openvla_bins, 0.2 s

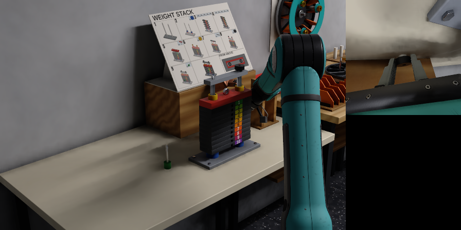R 194 35 1827, -66 62 43, -27 34 -90, 32. Camera 719, -3 -94 -35

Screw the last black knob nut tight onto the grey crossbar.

126 97 112 125 122 114 3
